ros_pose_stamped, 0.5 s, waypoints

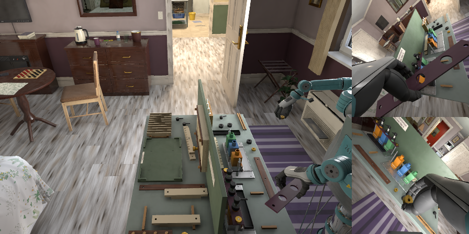R 195 -523 230, 1 0 -100, 99 17 1, 20, tips 15 28 125, 21 64 125, 4 62 125. L 437 147 342, 0 0 -100, -64 77 0, 44, tips 15 -16 125, 21 -74 126, 4 -75 125. Base. Camera 844 750 1050, 1 -84 -54, -100 0 -2
right_pose: {position: {x: 0.1955, y: -0.5235, z: 0.2302}, orientation: {x: 0.644, y: 0.765, z: 0.003, w: 0.001}}
right_gripper: {position: 0.0201}
right_thumb: {thumb_x: 0.0152, thumb_y: 0.0283, thumb_z: 0.1246}
right_index: {index_x: 0.0207, index_y: 0.0643, index_z: 0.1251}
right_middle: {middle_x: 0.0039, middle_y: 0.0625, middle_z: 0.1251}
left_pose: {position: {x: 0.4368, y: 0.1469, z: 0.3417}, orientation: {x: -0.342, y: 0.940, z: 0.000, w: 0.002}}
left_gripper: {position: 0.0438}
left_thumb: {thumb_x: 0.0147, thumb_y: -0.0160, thumb_z: 0.1246}
left_index: {index_x: 0.0214, index_y: -0.0744, index_z: 0.1257}
left_middle: {middle_x: 0.0039, middle_y: -0.0751, middle_z: 0.1250}
base: {forward: 0.0000, left: 0.0000, turn_left: 0.000}

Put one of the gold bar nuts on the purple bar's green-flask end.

right_pose: {position: {x: 0.1958, y: -0.5233, z: 0.2304}, orientation: {x: 0.644, y: 0.765, z: 0.003, w: 0.001}}
right_gripper: {position: 0.0053}
right_thumb: {thumb_x: 0.0142, thumb_y: 0.0373, thumb_z: 0.1226}
right_index: {index_x: 0.0212, index_y: 0.0595, index_z: 0.1243}
right_middle: {middle_x: 0.0042, middle_y: 0.0587, middle_z: 0.1236}
left_pose: {position: {x: 0.4370, y: 0.1471, z: 0.3419}, orientation: {x: -0.342, y: 0.940, z: 0.000, w: 0.001}}
left_gripper: {position: 0.0288}
left_thumb: {thumb_x: 0.0167, thumb_y: -0.0260, thumb_z: 0.1236}
left_index: {index_x: 0.0211, index_y: -0.0671, index_z: 0.1241}
left_middle: {middle_x: 0.0040, middle_y: -0.0722, middle_z: 0.1243}
base: {forward: 0.0212, left: -0.1470, turn_left: 0.001}
